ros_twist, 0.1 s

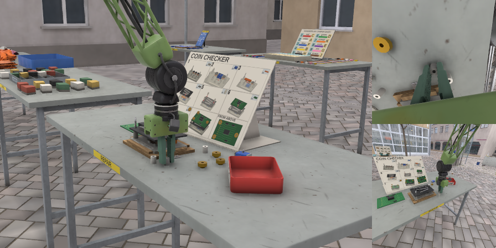R 815 -72 853, 0 0 -100, -100 -1 0, 15. Base. Camera 264 -1069 1245, 51 83 -24, 85 -52 0

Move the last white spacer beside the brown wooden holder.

twist: {linear: {x: 0.000, y: 0.000, z: 0.000}, angular: {x: 0.00, y: 0.00, z: 0.00}}
gripper: {position: 0.028}
cmd_vel: {linear: {x: 0.000, y: 0.000}, angular: {z: 0.00}}
